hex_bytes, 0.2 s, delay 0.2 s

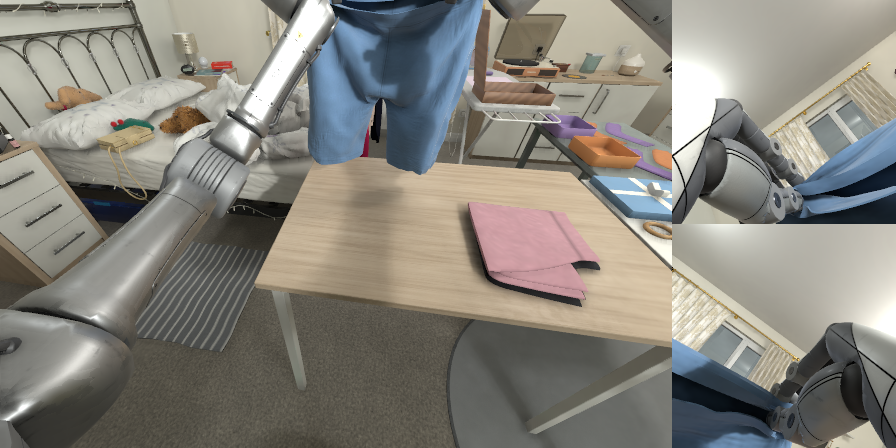R 290 -27 747, 15 44 88, 7 -90 44, 0, tips 17 44 134, 26 53 135, 7 55 134, -11 51 132. L -35 -27 801, 15 44 88, -8 90 -44, 0, tips 17 -39 134, 26 -55 136, 4 -55 137, -11 -51 132. Base. Camera 1256, 0 65 76, 100 0 0

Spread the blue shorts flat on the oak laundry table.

800800800800800800FFF800800800800800800800800800800800800800800800800800800FFF800800800800800800800800800800800800800800800
